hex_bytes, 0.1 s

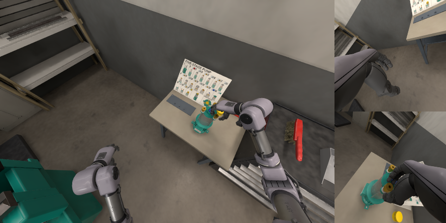R 294 589 300, 0 100 0, -69 0 73, 35, tips 15 22 124, 23 71 125, 5 74 126, -11 40 66, -27 38 59. L -285 659 82, -5 100 -2, 12 -1 -99, 60, tips 15 -10 125, 24 -84 126, 5 -84 125, -14 -85 122, -36 -84 109. Base. Camera 1643, 0 87 49, 100 0 0

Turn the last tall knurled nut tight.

8008008008057F77FBA468008008008008008008007E17F780080080080080080080080080080080080060A800800800800800800800800800800800800800800800800800800
